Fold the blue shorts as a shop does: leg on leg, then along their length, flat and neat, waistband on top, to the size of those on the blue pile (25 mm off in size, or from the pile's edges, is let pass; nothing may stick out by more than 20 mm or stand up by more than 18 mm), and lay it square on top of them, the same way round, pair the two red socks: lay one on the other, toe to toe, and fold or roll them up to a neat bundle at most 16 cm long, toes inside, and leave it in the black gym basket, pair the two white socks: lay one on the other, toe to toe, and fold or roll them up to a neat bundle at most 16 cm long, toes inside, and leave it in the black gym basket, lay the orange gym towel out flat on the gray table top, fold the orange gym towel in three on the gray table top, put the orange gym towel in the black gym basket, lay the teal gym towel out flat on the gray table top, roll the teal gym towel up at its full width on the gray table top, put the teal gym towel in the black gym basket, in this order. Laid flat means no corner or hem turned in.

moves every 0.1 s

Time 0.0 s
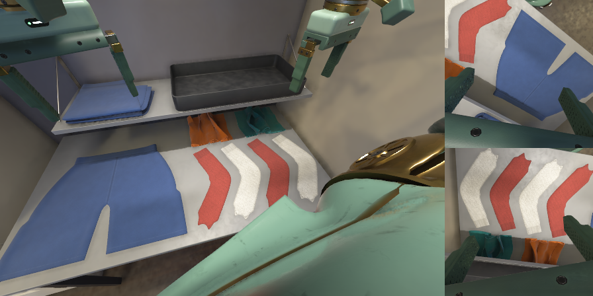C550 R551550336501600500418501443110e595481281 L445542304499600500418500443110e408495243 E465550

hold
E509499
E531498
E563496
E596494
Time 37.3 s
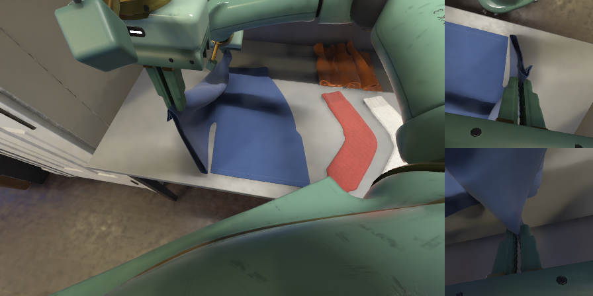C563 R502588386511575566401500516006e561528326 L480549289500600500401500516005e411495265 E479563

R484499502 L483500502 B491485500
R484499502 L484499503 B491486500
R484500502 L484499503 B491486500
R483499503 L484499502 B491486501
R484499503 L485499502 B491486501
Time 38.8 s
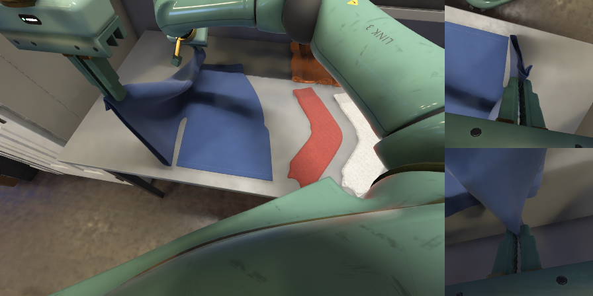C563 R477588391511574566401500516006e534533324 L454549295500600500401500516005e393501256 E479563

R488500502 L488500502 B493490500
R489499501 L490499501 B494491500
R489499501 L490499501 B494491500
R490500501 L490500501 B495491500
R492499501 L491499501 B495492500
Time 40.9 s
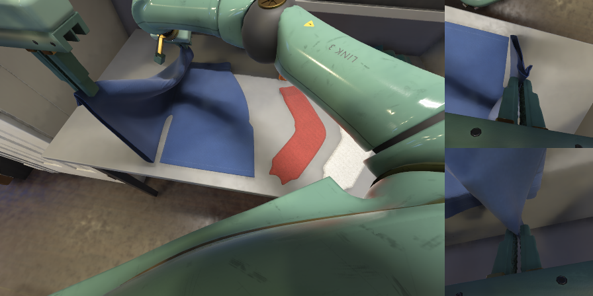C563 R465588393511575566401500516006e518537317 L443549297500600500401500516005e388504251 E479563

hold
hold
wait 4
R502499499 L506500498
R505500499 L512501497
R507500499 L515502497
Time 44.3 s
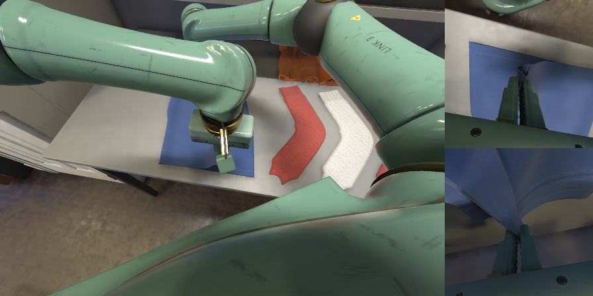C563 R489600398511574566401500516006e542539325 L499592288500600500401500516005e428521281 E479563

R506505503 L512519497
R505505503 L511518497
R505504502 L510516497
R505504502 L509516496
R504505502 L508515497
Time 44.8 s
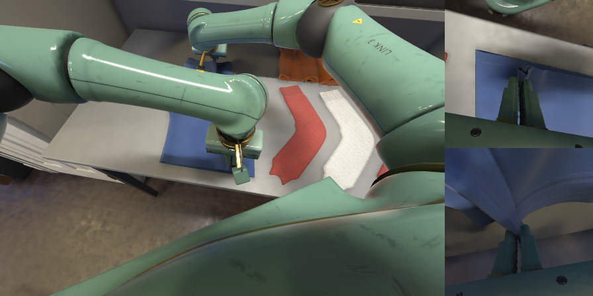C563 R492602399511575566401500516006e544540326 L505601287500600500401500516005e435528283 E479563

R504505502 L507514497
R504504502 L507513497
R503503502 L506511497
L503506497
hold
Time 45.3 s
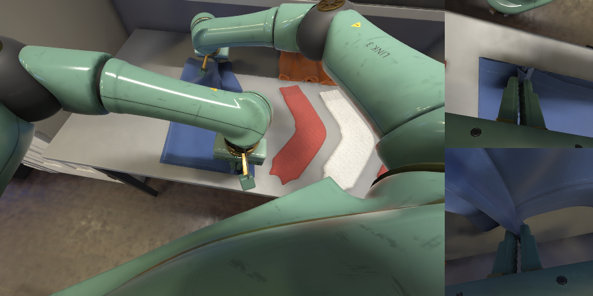C563 R494605400511575566401500516006e545542325 L508608286500600501401500516005e438533283 E479563

hold
hold
R504498500501501500512 L504500497499500500513
R507498500501501500529 L507500497499500500531
R509499499 L509499497
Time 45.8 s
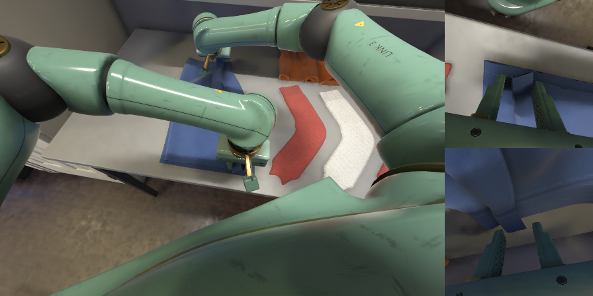C563 R496605400511574566401500517035e546541326 L510608285500600500401500516036e440533283 E479563

R509500498500500500519 L509499498500500500518
R509499498 L510499498
R510499498500500500512 L510499498500500500512
R508499498 L508499499
R506499498 L505499499
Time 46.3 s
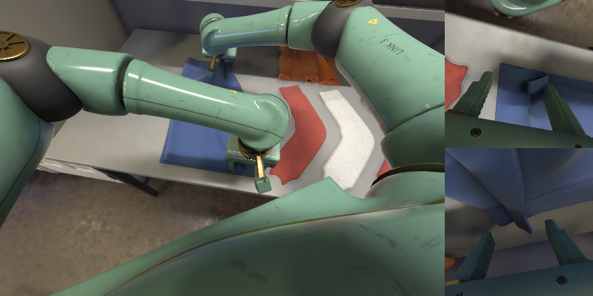C563 R501605399511574566401500517066e552541326 L515608285499600500401499516066e445533283 E479563

R503499499 L503500499
hold
hold
hold
R502500499 L497498500500500499500
R504500499e504496499 L495498502500500497500
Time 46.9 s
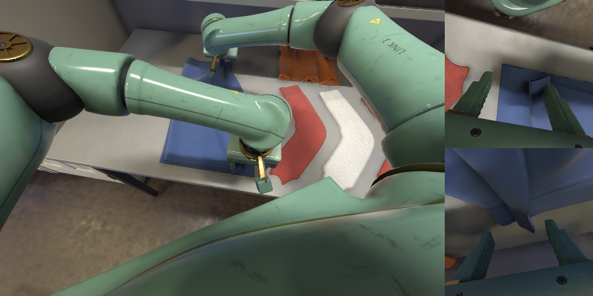C563 R501605399511574566401500517066e553541326 L515607285500600500401500516066e445533283 E479563

R505499499 L494498502500500496500
R505499498 L493499502499500496500
R506499498 L494499502499500496500
R507499499 L495499502499500496500
R508499499 L497500501500500495500
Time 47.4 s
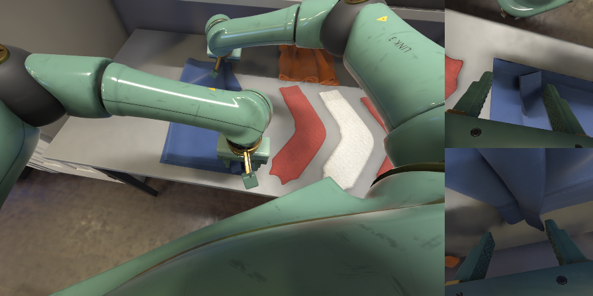C563 R505605398511574566401500517066e556540326 L511607286508600499402508516066e437536283 E479563

R508499499 L499501500500500495500
R508499499 L500502499499500495500e488513498
R509499498 L501502499499500494500
R510499498 L504501499499500494500
R510499499 L508499498499500495500
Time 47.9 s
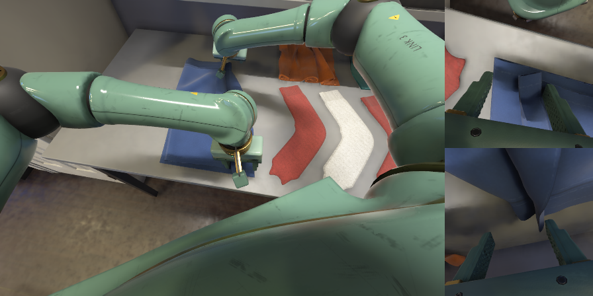C563 R509605398511574566401500516066e561539326 L512608286519598497403519516066e431542282 E479563

R510500499 L513498497499500495500
R509500498 L517498497499500495500
R510499498 L519498497499500495500
R510499498 L519497497500500494500
R509499498 L518497496500500494500
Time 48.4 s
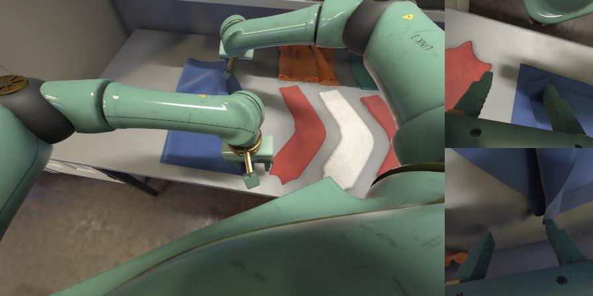C563 R515605397511574566401500517066e566539326 L521607285528596496405529516066e434545282 E479563

R508499498 L516497496499500494500
R508499498 L516497497499500495500
R507500497 L515497497499500495500
R506499497 L513497498500500495500
R505497497 L511497498500500495500
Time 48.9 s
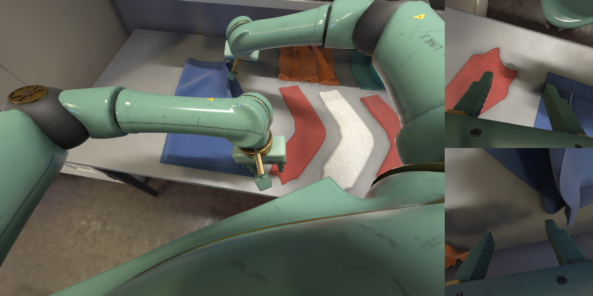C563 R519605396511574566401500517066e571539325 L529606283537593494409538515066e437549282 E479563

R505495497 L508495498499500496500
R505495498 L506494498499500497500
R504494498 L505493499500500498500
R503494497e504494499 L504491499500500498500
R503494498e504494499 L503490499
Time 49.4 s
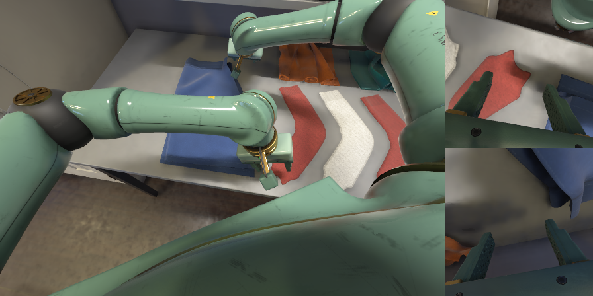C563 R521602395511575566401500517066e574537324 L533603283542590493411543515066e437549282 E479563

R502495498e504496499 L502492499500500499500
L501496499
hold
hold
R504496494500498499500 L497492500501501501500
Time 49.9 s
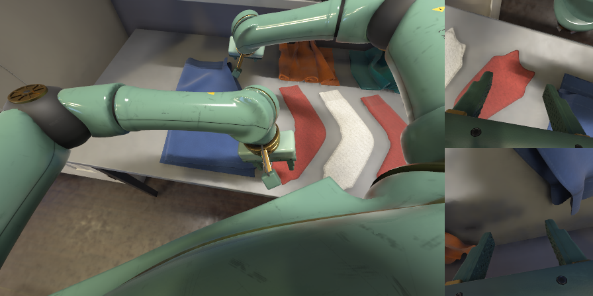C563 R522601394511575566401500517066e574536324 L533600283543590493411544515066e437548282 E479563

R507493488500497498500 L494484501501501502500
R509490484499498498500 L492479502501502503500
R509490483499498498500 L490478502501502504500
R510489482498497498500 L488477503502502504500
R511488481498496497500 L487475503502503504500
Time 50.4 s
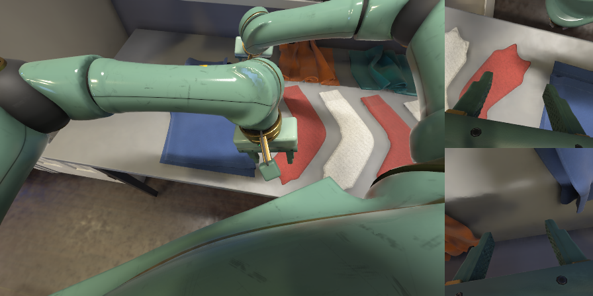C563 R526596386510575565401504511066e583532322 L528590284538592494410538519066e435538283 E479563

R512487480498496497500 L484476503502503505500
R512487479498496496500 L482478504502503505500
R512487479497493496500e517490491 L481479504502506505500
R512487479495491495500 L479481505502509505500
R513486479493489495500 L476483505502510505500e488490497
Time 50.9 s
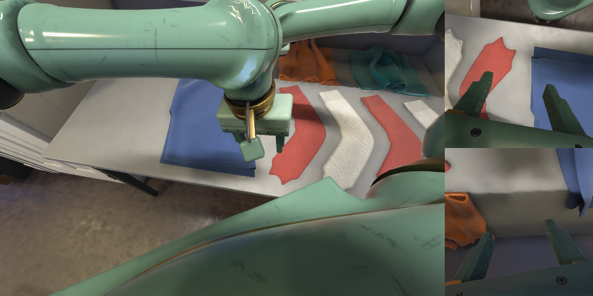C563 R533589375508578562401511499066e594528317 L518578287529596495409529530066e430527282 E479563

R513486479492488495497 L474482505502511505500
R512486479492488494500 L472483505503513505500
R513486478492487494500 L470483506503513504497
R513486478492487494500 L467484506502512505500
R513486479492488494500 L466484507502512505500
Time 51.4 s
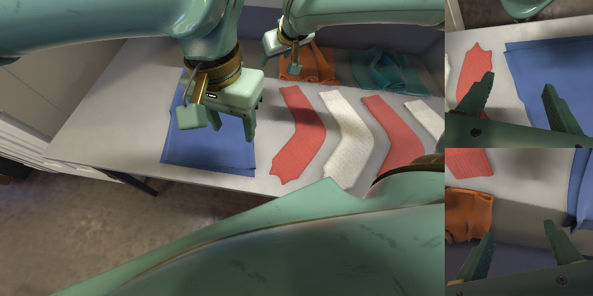C563 R540582363503585552406520473063e605525309 L502568290520598494416520551063e420521279 E479563

R512487480492488494500 L466486507503512505500
R512487480492487494500 L465487507503512505500
R512487482493488494500 L464488507502512505500
R511488483493488495497 L464490507502512504500
R511489484493489495500 L464492507503511504500e478501489
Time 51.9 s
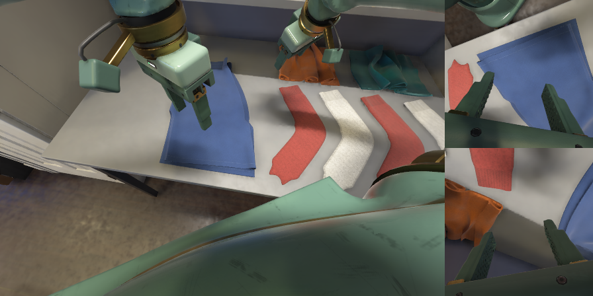C563 R546575352501592540417523449062e612524302 L482561294511599495429511570063e409516273 E479563

R510489486493490495500 L465494506503510504500e482501490
R509490487494490495500 L465495506502510504500e482500489
R509491488494490496500 L467496506502509504497e483500489
R508491490494491496500 L470497506502508504500e485501490
R507492491495493496500 L472498505501507504500e485502490
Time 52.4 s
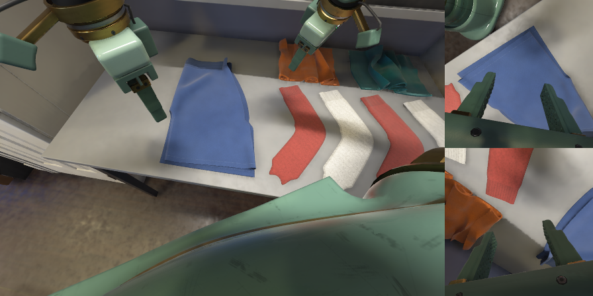C563 R551570346502595530431523432060e615523298 L464558297504600499442503582060e398518267 E479563

R506493492496494497500 L474499505501506503500
R505494494497494497500 L478499504501505502500
L487499502501503502500
R501499498499499499500
hold
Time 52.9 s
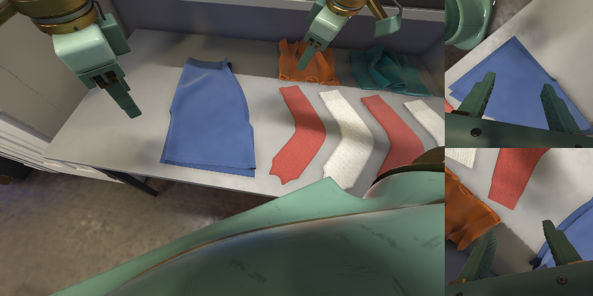C563 R553567343504597526438522425060e616523298 L455558299500600500449500586060e394518264 E479563

L501500499500500500500
R499500501500501500496 L501500499500500500496
R493501504501503501500 L505502498
R487503508503504502496 L511505498500499499496
R483504510504505502500 L514508497500498499500
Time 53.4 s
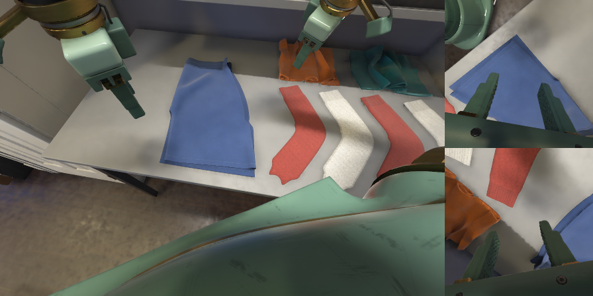C563 R551568345504596527435523428053e614522300 L457559299501600500448500586052e395519265 E479563

R480504511504506502495e486492513 L516509497500497499494
R478505513505507502500e483492515 L518509496500498498500
R477506515506508503494e482493515 L519510496500498498493
R476507516506508504500 L520512496499497498500
R474507517506509504494 L522513496499497498492
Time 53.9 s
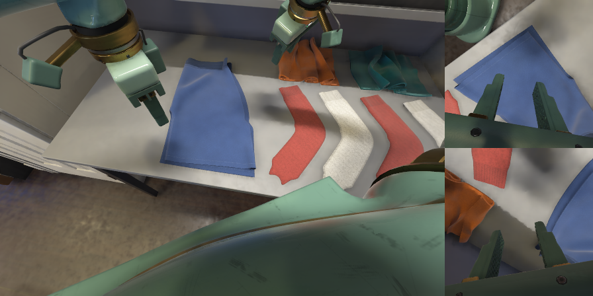C563 R538572353504593535424526440042e604519308 L467565297503600499444503583039e400522269 E479563

R473509518506509503500 L523513496500497499500e514511511
R472509520507510504493 L523514495500496499492
R472510521507510504500 L524515495500496498500
R471510522508510504494 L525516495500497498492
R471511522508511504500 L526517495500497498500
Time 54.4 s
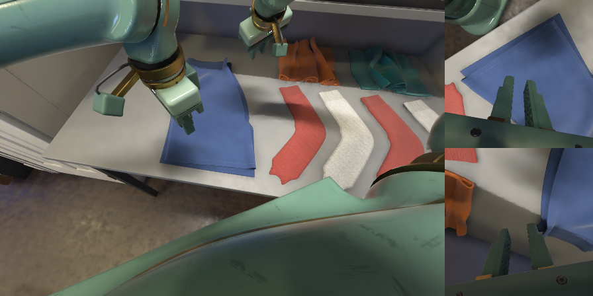C563 R523578365506589546413527459023e588518318 L481574295506600499439504579015e409527275 E479563

R472512523508511504494 L526517496500496497495
R472512524507510505500 L525517496500496498500
R471512524507510506495 L524518496500496499500
R470512525508509506500 L524518496500496499500e519516507
R469513525508509506497 L523518496500496499500
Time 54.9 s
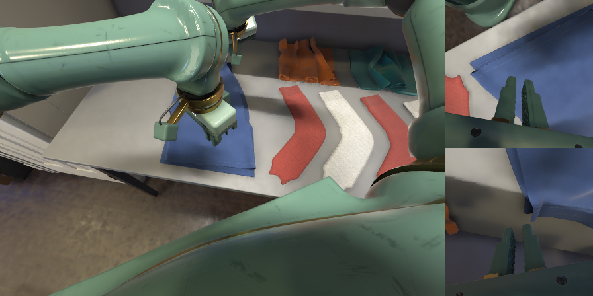C563 R507585378509583555405523480012e569523325 L495584293508600499433506574010e419534280 E479563

R471513525507508506500 L522518497500496499500
R473513524507508506500 L522518496500496500497
R477514522507508506500 L521517496500496500500
R482514520506507505492 L519516497500496499495
R488514518505506505500 L517515497500496499500
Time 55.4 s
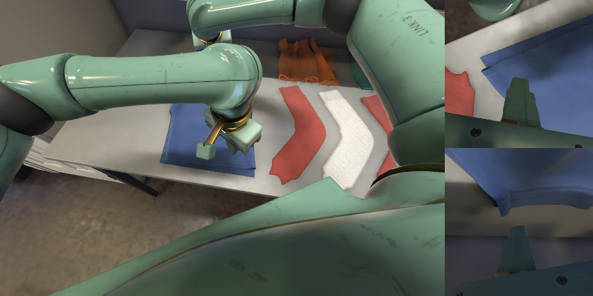C563 R494593391510577563401515498000e551532326 L506594291509600499428507569000e430541282 E479563

R492515515505505504500 L516514497500497500500
R496517512503503502500e486511498 L515513498500497500500
R498519510 L514513498500497500500
R499518509501500501500 L512512498500498500500
R500517506 L510509498500498500500
